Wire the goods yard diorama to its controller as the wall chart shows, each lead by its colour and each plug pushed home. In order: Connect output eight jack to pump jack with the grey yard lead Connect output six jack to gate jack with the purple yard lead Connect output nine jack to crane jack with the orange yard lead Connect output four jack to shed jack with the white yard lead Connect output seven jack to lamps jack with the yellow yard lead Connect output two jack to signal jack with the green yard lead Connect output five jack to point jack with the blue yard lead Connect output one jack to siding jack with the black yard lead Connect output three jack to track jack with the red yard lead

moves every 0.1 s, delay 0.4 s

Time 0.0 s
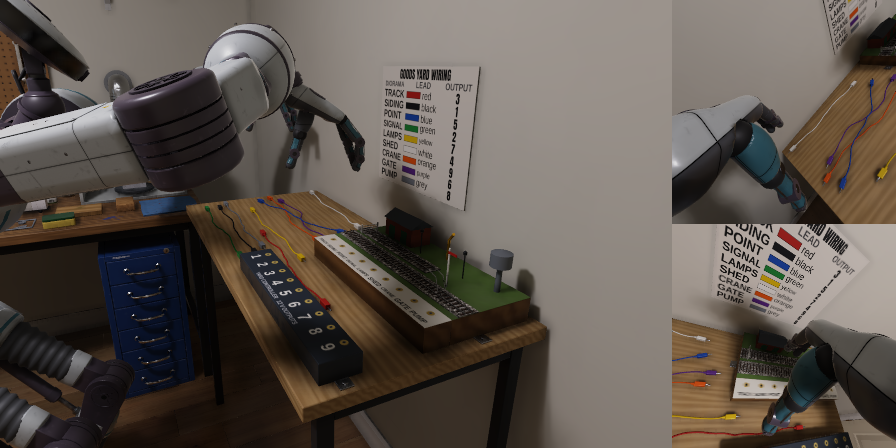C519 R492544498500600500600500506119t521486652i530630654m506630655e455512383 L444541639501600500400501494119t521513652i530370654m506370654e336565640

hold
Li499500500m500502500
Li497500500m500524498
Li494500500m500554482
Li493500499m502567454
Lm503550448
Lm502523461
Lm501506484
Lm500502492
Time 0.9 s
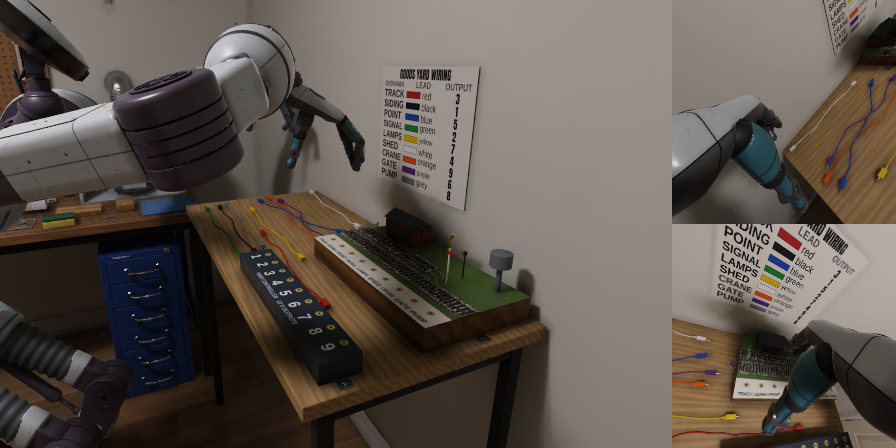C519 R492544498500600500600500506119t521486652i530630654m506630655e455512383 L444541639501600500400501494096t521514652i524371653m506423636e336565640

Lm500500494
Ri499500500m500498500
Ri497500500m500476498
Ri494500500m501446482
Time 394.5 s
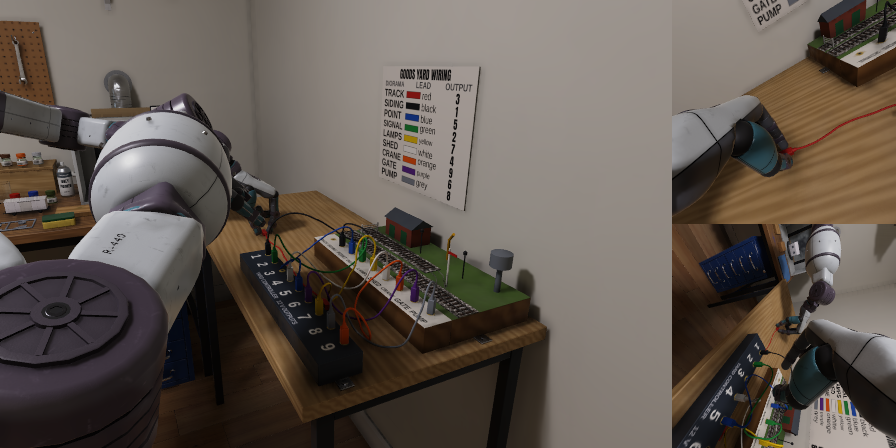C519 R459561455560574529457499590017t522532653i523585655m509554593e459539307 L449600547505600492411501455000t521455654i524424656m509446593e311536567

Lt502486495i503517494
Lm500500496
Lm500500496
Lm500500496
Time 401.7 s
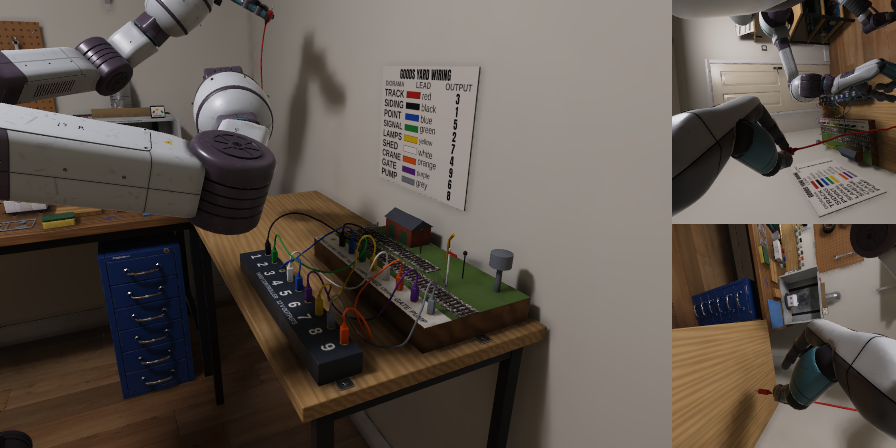C519 R434550551539575554419501559017t522532653i523585655m509554593e462532403 L453461567579558480524501597000t522454653i524427655m509444579e344495567

hold
hold
hold
hold
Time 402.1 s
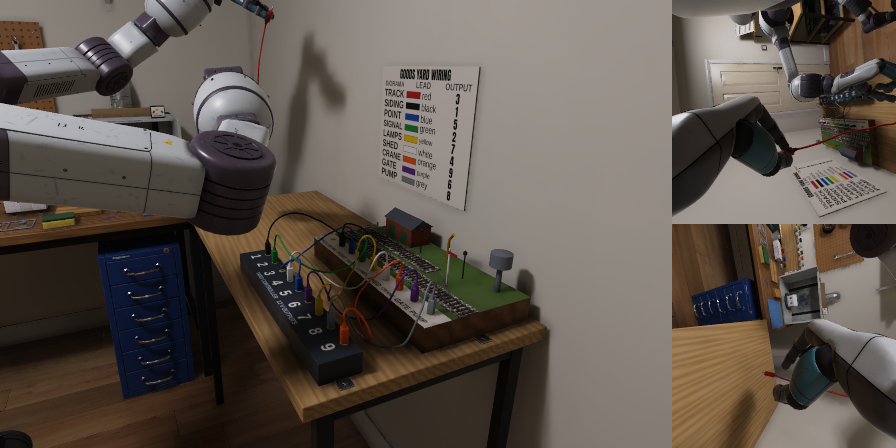C519 R434550551539575554419501559017t522532653i523585655m509554593e462532402 L453461567579558480524501597000t522454653i524427655m509444579e344495567

hold
hold
hold
hold
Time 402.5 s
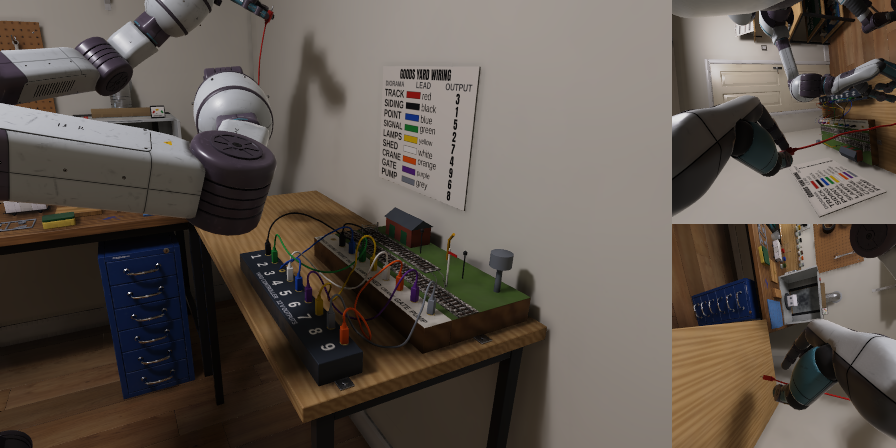C519 R434550551539575554419501559017t522532653i523585655m509554593e462532402 L453461567579558480524501597000t522454653i524427655m509444579e344495567

hold
hold
hold
hold
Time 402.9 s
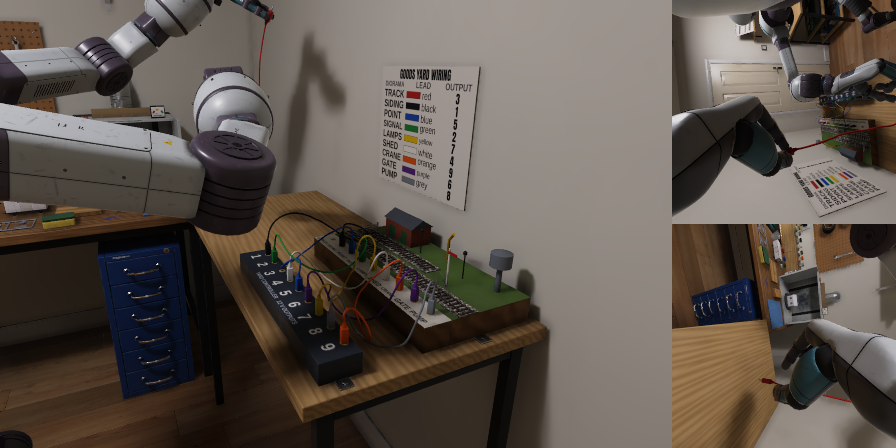C519 R434550551539575554419501559017t522532653i523585655m509554593e462532402 L453461567579558480524501597000t522454653i524427655m509444579e344495567

hold
hold
hold
Lt504486496
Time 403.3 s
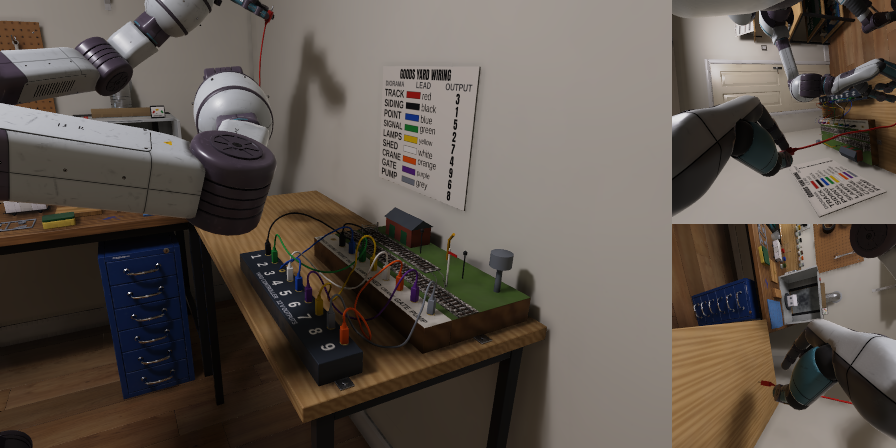C519 R434550551539575554419501559017t522532653i523585655m509554593e462532402 L453461567579558480524501597000t522454653i524427655m509444579e344495567

hold
hold
hold
hold
